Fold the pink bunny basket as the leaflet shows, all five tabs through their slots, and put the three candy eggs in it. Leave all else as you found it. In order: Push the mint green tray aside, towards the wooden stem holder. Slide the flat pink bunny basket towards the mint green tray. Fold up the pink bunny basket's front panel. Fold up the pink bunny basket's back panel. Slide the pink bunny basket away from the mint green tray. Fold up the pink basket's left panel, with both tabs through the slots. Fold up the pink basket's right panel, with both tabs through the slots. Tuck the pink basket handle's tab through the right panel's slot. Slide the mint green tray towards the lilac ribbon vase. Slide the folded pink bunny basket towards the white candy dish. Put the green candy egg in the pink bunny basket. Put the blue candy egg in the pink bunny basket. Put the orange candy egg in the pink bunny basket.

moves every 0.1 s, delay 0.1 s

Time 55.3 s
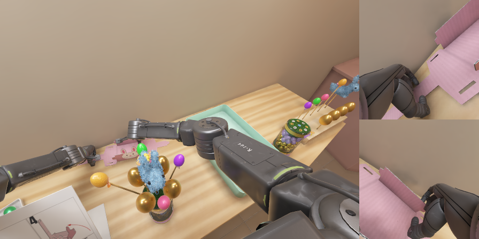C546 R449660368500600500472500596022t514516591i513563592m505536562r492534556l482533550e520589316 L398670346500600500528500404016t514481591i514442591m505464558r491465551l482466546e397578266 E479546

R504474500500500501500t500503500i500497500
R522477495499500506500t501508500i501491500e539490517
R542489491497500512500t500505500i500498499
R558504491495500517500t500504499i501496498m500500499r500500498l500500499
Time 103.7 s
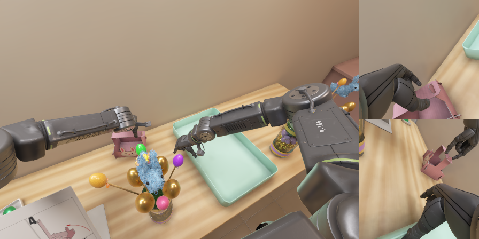C546 R501658346510599497405511529061t512488603i512587605m505536562r492534556l482533550e575567321 L449636361500600500521500402017t513481605i513440606m505463562r492466556l482467550e411561281 E479546

R462500479 L442496495502501492500t500497499i500505499
R468496482t501506502i500496501 L440501495502501492500i500503500
R485488491t500504502i500490496 L443509495501502494500t500498500i500501500
R502475500i500488491e506484501 L450514496501503496500t500495499i501506499m500500499r500500499
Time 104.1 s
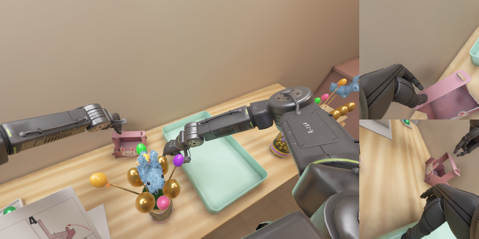C546 R490658339510599497405511529057t513491603i513585605m505536562r492534556l482533550e569571323 L432633360508600502519500402004t513473604i513450605m505463562r492466556l482467550e400559274 E479546

R511457505t500501500i500491488e517471499 L468512497t500501500i500502499m500501500
R510450503i501492489e518468498 Lt500498500r499500500
R506461501t500499500i501490495e512478498 Lt500497499i500503499
R503479499i501490498e505489499 Lt501493498i501506498m500500497r500500498l500500498
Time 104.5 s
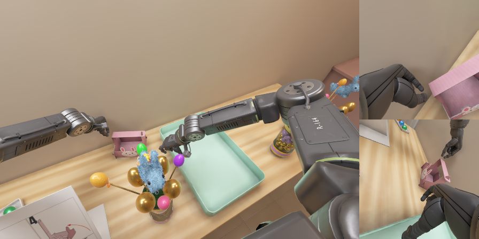C546 R491645340510600497405510529046t513494604i513569593m505536562r492534556l482533550e574562323 L419637359512599502516500401000t513471604i514453605m505464562r491467555l482467550e395562269 E479546

Ri501490499e501496500 L500500499500500500500t500499501i500499501m500499500r501500500l500500501
Ri502488499 Lt500500501i500499500l500500501
Ri502488500 Lt499503501i499496501m500500502r500500501
Rt500506501i500499499 Lt500501500
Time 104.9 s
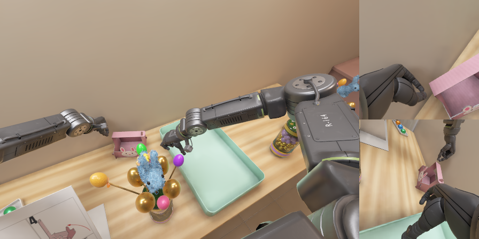C546 R491642340510599497405510529041t513493604i514557592m505536562r492534556l482533550e574561323 L419637359512599502516500401000t513468604i514454605m505463562r492467555l482468550e395562270 E479546

Rt500501500i499500500
Rt500504499i500497500 L500499498
Rt500506494
Rt500510489
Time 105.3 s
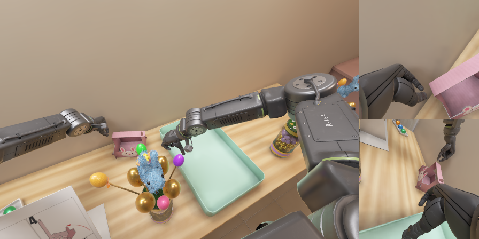C546 R491642340510599497405510529034t513498604i515551592m505536562r492534556l482533550e574561323 L419637359512599502516500401000t513469604i513452605m505463563r492467555l482467550e395562270 E479546

Rt500511487i500498500
Rt500511491
Rt500510495
Rt501510498
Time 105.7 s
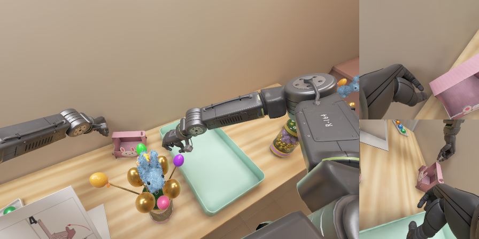C546 R491642340510599497405510529018t513512592i515549592m505536562r492534556l482533550e574561323 L419637359512599502516500401000t513469604i513452605m505463563r492467555l482467550e395562270 E479546

Rt501512499
Rt501512500
hold
Rt500500499i501496498r500500499l500500499
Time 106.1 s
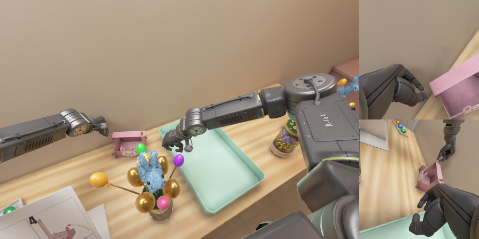C546 R491642340510599497405510529004t514526591i515549592m505536562r492534556l482533550e574561323 L419637359512599502516500401000t513469604i513452605m505463563r492467555l482467550e395562270 E479546

Rt500498500i500499500r499500500l500499500
Rt500502500r499500500l500499500
Rr500500501l500500501
R498500501500503501500t500505500i500501500l500501500 L501501499500501500500
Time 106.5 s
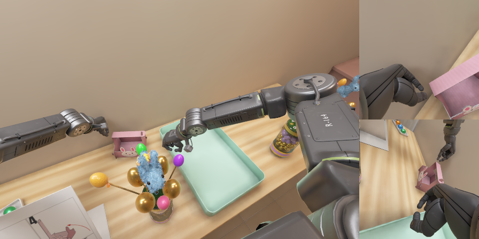C546 R491642340510599497405510529002t514527591i515547592m505536562r491534555l482532550e574561323 L419637359512599502516500401000t513469604i513452605m505463563r492467555l482467550e395562270 E479546

R493500505498510503500t500502499i500498499r501500500 L502506499
R488500508497517506500t500502500i500501500 L503511499500502500500
R485500510496521507500i500501500 L504515499500503500500
R484501511496522508500 L504514499500503500500
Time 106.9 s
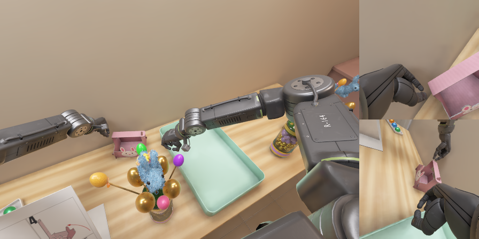C546 R489642342507600495408508538000t515530590i515547591m505536562r492534556l482533550e574562323 L419639359512599502515500401000t513469604i513452605m505463563r492467555l482467550e396563270 E479546

R484501511495523508500
R484501512496523508500
R484501511496523508500r499500500
R485501512496523509500
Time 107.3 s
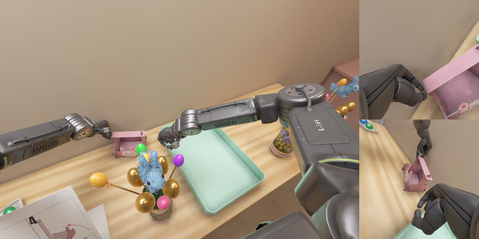C546 R484642345496599488420504560000t515531591i516548592m505536562r492534556l482533550e572568323 L420642359512599501512500401000t513469604i513452605m505463563r492467555l482467550e397566270 E479546

R484501511496523509500e490516500
R484501511496523509500
R484501511496522508500
R484501511496522508500
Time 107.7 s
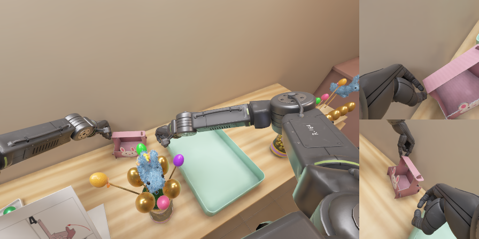C546 R478643350483598486438500579000t515531591i516548592m505536562r491533556l482533550e569573322 L420642359512599501512500401000t513469604i513452605m505463563r492467555l482467550e397566271 E479546

R482503512496522508500
R480505513497523509500
R477507514497523510500
R476508514498523510500
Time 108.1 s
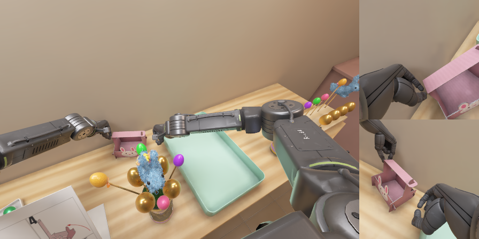C546 R472644354471595487460500592000t515531591i516548592m505536562r491533556l482533550e565580322 L420642359512599501512500401000t513469604i513452605m505463563r492467555l482467550e397566271 E479546

R476509515498523510500
R476508513499521509500
R475506510499516508500e471516497
R478504506500511505500e474510498
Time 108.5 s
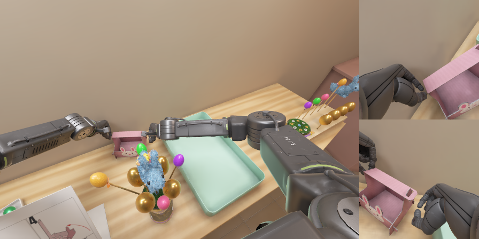C546 R463647359458590494485500599000t515531591i516548592m505536562r491533556l482533550e556588320 L420642359512599501512500401000t513469604i513452605m505463563r492467555l482467550e397566270 E479546

R484502503500506503500 L503499498
R490500501 L504499499
R494499499 L506499499
R496499499 L506499499
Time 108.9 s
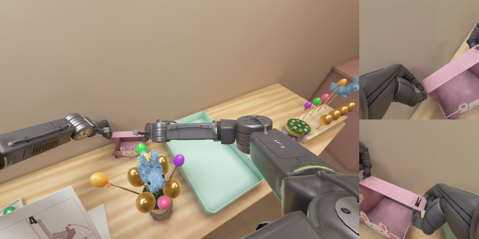C546 R457648361453588497495500600000t515531591i516548592m505536562r491533556l482533550e550590320 L421642359512599501512500401000t513469604i513452605m505463563r492467555l482467550e397566271 E479546

hold
hold
hold
R499497499 L502498499
R499495498 L502496498
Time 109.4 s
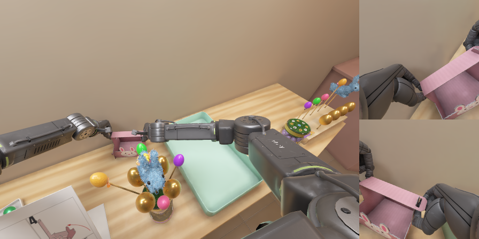C546 R456648361453588498495500600000t514531590i515548591m505536562r491533556l482533550e549591320 L421642359512599501512500401000t511469604i513452605m505463563r492467555l482467550e398566271 E479546

R498494498500499500500t501499500 L501494497t502500501
R497493496500498500500 L500493495500499499500i500500501e498493499
R494495495500497500500i500500501 L497495491500497499500
R492496493500495500500 L495497487500496500500t503500500
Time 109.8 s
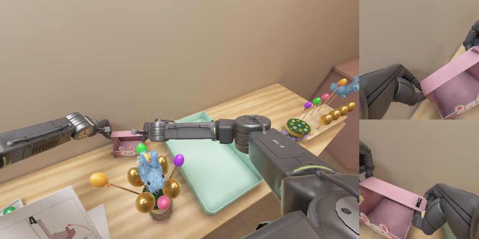C546 R456647361453588497495500600000t514531590i515548591m505536562r491533556l482533550e549590320 L421641359512599501513500401000t511469605i513452606m505463563r492467555l482467550e397565270 E479546

R488498490500493500500 L492499483500494500500
R486498489500492500500 L490499480500493500500
R484499487500491500500 L488499477500491500500i500501499
R482499486500490500500 L487499474500490500500t503500500
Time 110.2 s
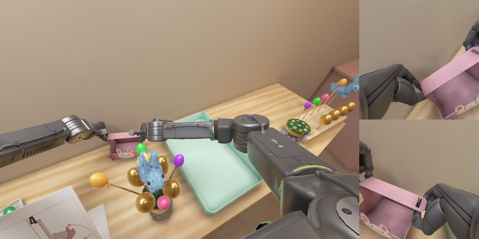C546 R452646358454588494488500599000t514530590i515548592m505536562r491533556l482533550e547590320 L418640354512599502520500402000t512469605i513452606m505464563r492467555l482467550e392563266 E479546

R480499484500489500500 L485500472500489500500
R478499484501488500500e484496502 L484500470500489500500t504500500
R477499483500487500500e483495502 L484500470500488500500
R477499483500487500500t501500501i499500500e482494502 L484499469500488500500
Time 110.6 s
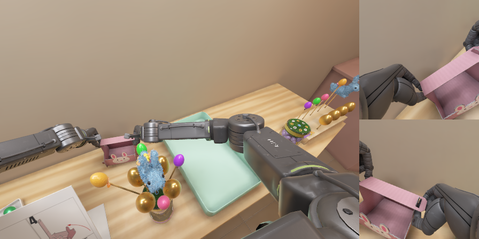C546 R447646355455588489477500597000t514530590i515548592m505536562r491533556l482533550e544589320 L413640346511599504530500405000t512469605i513452605m505464563r492467555l482467550e387563260 E479546

R477499482500487500500e482495501 L484499469500488500500
R477499482500488501500e481496500 L485500470500488500500
R478498483500488501500i500499499 L486500471500489500500
R478499484500489500500t502500500 L487500472500489500500
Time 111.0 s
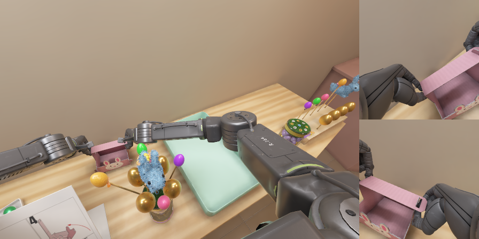C546 R439646349457588483464500593000t514531591i515548592m505536562r491533556l482533550e539588321 L407640336511599506543500410000t512469605i513452605m505464563r492467555l482467550e381563252 E479546

R480499485500489500500 L488500474500490500500
R481499486500490500500 L489500477500491500500
R484498487500492500500 L491500480500492499500
R487499489500493501500 L493500484500493500500
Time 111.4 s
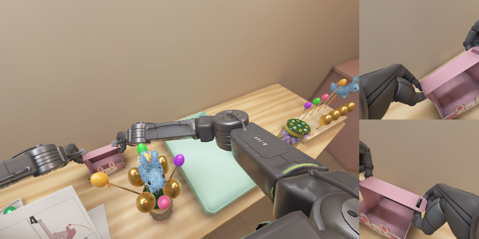C546 R433646345459588478453500588000t514531590i515548591m505536562r491533556l482533550e534586321 L403641328510599507554501416000t512469605i513452605m505464563r492467555l482467550e378564245 E479546

R490500491500495501500 L496501488499495500500e498498496
R493503493500496501500 L497503491
R496504495 L499505495500498500500
R499505497 L501505497t504500500
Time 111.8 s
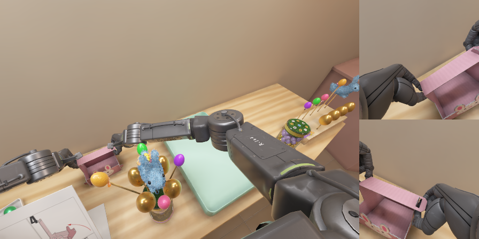C546 R429646342460588475447500585000t514531590i515548591m505536562r491533556l482533550e531586320 L400641323510599507559500419000t512469604i513452605m505464563r492467555l482467550e377564241 E479546

hold
Rt503500500
R500500498i500501500
hold
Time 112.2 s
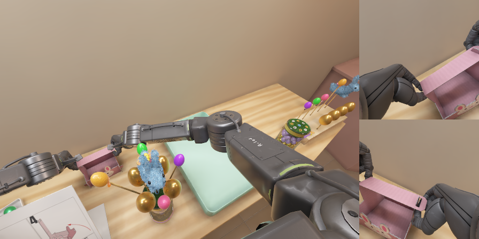C546 R428648342460588475447500585000t515531590i515548591m505536562r491533556l482533550e530587320 L399642323510599508560500420000t513469604i513452605m505464563r492467555l482467550e376564241 E479546

Rt502500501
hold
R504499500 L499499498
R510498504t502499501 L493497494
R521493512502499498500t501492501i499506500e513488508 L488487490500501500500t503507500i499494500
R534486522504499494500t499487501i498510500 L484471488499502501500t499513500i499488500
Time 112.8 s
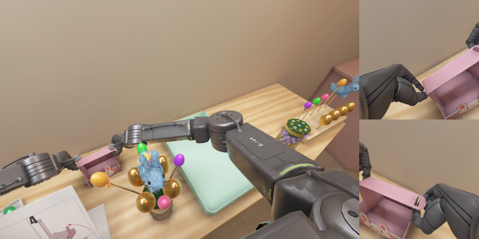C546 R431647343460588475446500584001t516529591i515550591m505536562r491533556l482533550e532586321 L397641321510599508560500420000t516471605i513451605m505464563r492467555l482467550e376564238 E479546

R547480527506498491500t498495500i499504500 L482456484498505503500t497516500i499484500
R556477527506499489500t498494499i499506500 L479447479497510505500t497512500i500487500
R562477522506499489500t498492499i499509500e544471511 L476443475496514507500
R565478518506499490500t498488501i499511500e547471508 L474441473495517507500
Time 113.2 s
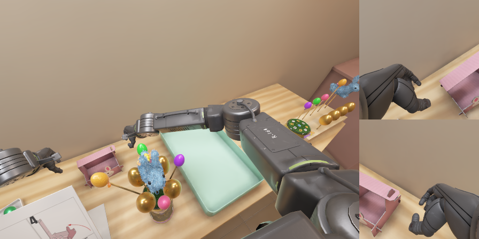C546 R448641352471594481445500584016t514519591i514560592m505536562r491533556l482533550e544577325 L390626315506600504552501415024t513486605i513435605m505464563r492467555l482467550e372556227 E479546

R566479516506499491500t499492500i499508500 L478451477496515506500
R567479515506500491500 L487469485
R567480513505500490500
R568481510504499490500 L499496498499501501500
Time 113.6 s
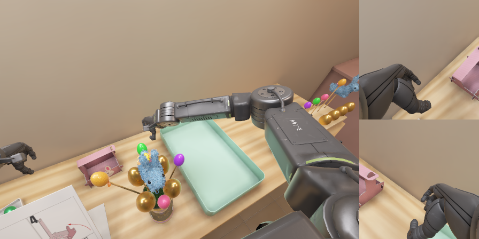C546 R467635358479597487445499583028t513511591i513567592m505536562r491533556l482533550e557571327 L384614310501600501541500409026t513487605i513434605m505464563r492467555l482467550e371552218 E479546

R568483504503498490500e548477489
R569484498502497490500e549477485
R570485493501496489500e549479481
R570486491501496489500e549481477
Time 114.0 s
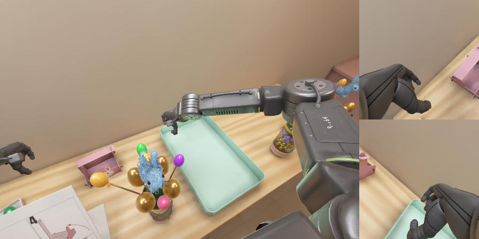C546 R489630359490599491443502582028t513511591i513568592m505536562r491533556l482533550e574563323 L384613309500600500540500408026t513487605i513434605m505464563r492467555l482467550e371552217 E479546

R569486490501496489500 L501499499
R569487489500496489500
R557489491500497491500
R536493494
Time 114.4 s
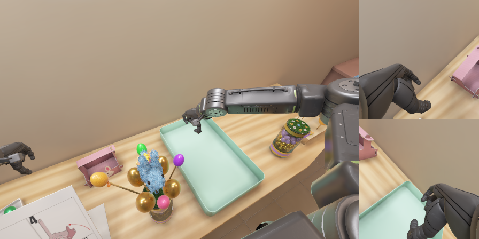C546 R512625357502600492440508580028t513511591i513568592m505536562r491533556l482533550e590558314 L384613309500600500540500408026t513487605i513434605m505464563r492467555l482467550e371552217 E479546

R517497497
hold
hold
hold
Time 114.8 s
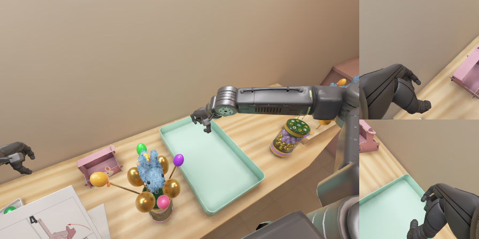C546 R519624356506599492440510579028t513511591i513568592m505536562r491533556l482533550e596557310 L384613310500600500540500409026t513487605i513434605m505464563r492467555l482467550e371552217 E479546

hold
hold
L501499499
L501499499
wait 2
L501499499 B499501498
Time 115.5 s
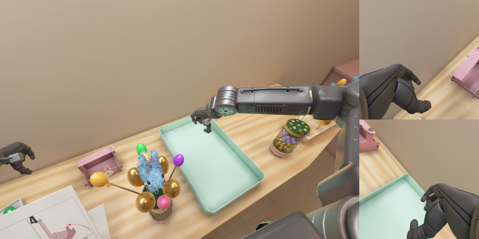C546 R519624356506599492440510579028t513511591i513568592m505536562r491533556l482533550e596557310 L384613309500600500540500409026t513487605i513434605m505464563r492467555l482467550e371552217 E479546

B496506490
B493512479
B489519468
B486525459
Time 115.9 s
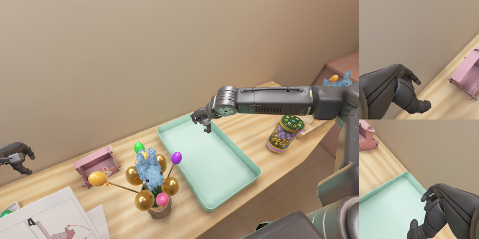C546 R519624355506599492440510579028t513511591i513568592m505536562r491533556l482533550e595557311 L384613309500600500540500409026t513487605i513434605m505464563r492467555l482467550e371552216 E479546

B482531449
B480536441
B478540434
B477544429
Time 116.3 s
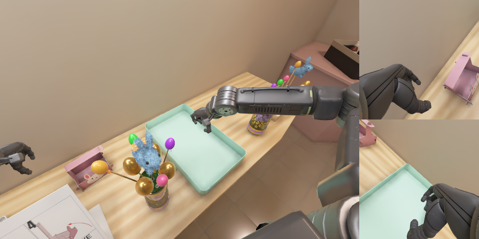C546 R519624356506599492440510579028t513511591i513568592m505536562r491533556l482533550e595557314 L384613309500600500540500409026t513487605i513434605m505464563r492467555l482467550e372552216 E479546

B476546424
B475548422
B474548421
B474548422
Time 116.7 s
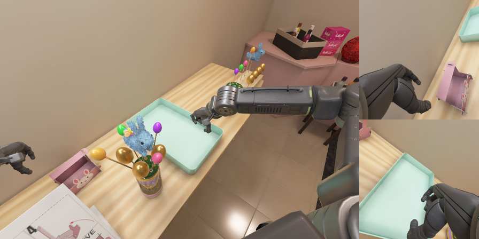C546 R519624356506599492440510579028t513511591i513568592m505536562r491533556l482533550e595557315 L384613310500600500540500409026t513487605i513434605m505464563r492467555l482467550e372552216 E479546

B475547424
B477544427
B479541432
R500500500 B480537440
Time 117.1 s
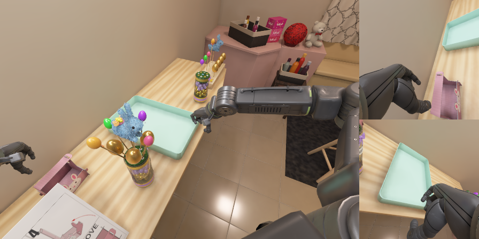C546 R519624356506599492440510579028t513511591i513568592m505536562r491533556l482533550e595557315 L384613310500600500540500409026t513487605i513434605m505464563r492467555l482467550e372552217 E479546

B482532448
B485526456
B488520466
B492513477
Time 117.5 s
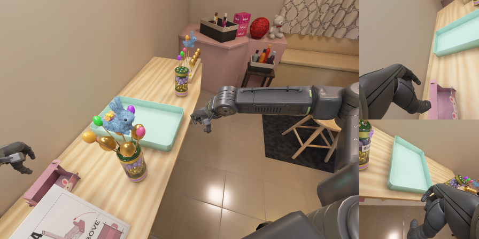C546 R519624356506599492440510579028t513511591i513568592m505536562r491533556l482533550e596557311 L384613310500600500540500409026t513487605i513434605m505464563r492467555l482467550e371552218 E479546

B496507488
hold
hold
hold
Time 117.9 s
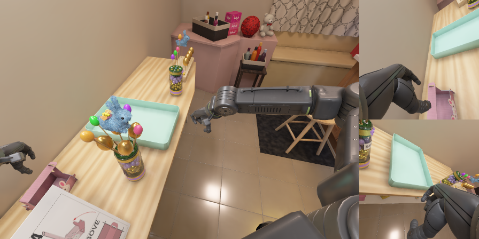C546 R519624356506599492440510579028t513511591i513568592m505536562r491533556l482533550e596557310 L384613310500600500540500409026t513487605i513434605m505464563r492467555l482467550e371552218 E479546

hold
hold
hold
hold
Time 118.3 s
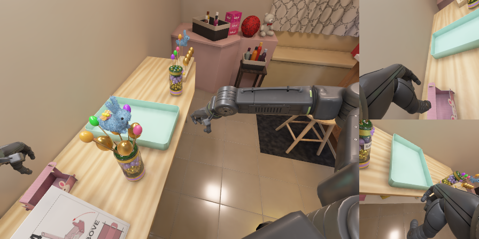C546 R519624356506599492440510579028t513511591i513568592m505536562r491533556l482533550e596557310 L384613309500600500540500409026t513487605i513434605m505464563r492467555l482467550e371552217 E479546

hold
hold
R501504499e499505501 L501504499e500505501
R500512499e499513501 L500512499e500513501
R500520499e499521501 L500520499e500521501
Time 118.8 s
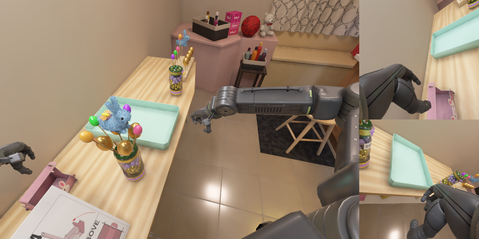C546 R519624356506599492440510579028t513511591i513568592m505536562r491533556l482533550e596557310 L384613309500600500540500409026t513487605i513434605m505464563r492467555l482467550e371552217 E479546

R500522499e499523501 L500522499e500523501
R500518499e500520500 L501517499e500519501
Re499511501 L501509499
R501503499
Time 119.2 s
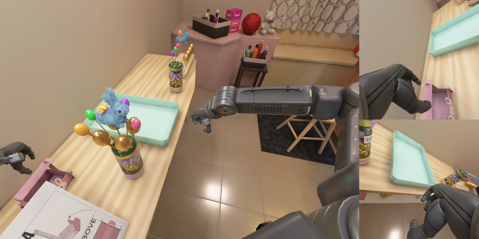C546 R519624356506599492440510579028t513511591i513568592m505536562r491533556l482533550e596557310 L384613309500600500540500409026t513487605i513434605m505464563r492467555l482467550e371552217 E479546

R501500499
hold
hold
E504500
E520501
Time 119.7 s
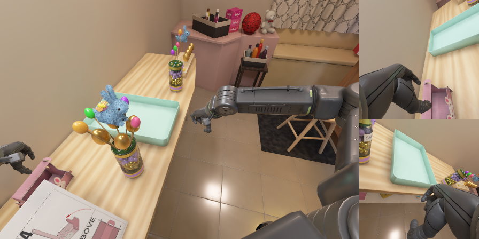C546 R519624356506599492440510579028t513511591i513568592m505536562r491533556l482533550e596557310 L384613309500600500540500409026t513487605i513434605m505464563r492467555l482467550e371552217 E479546

E547503
E579504
E609506
E633507
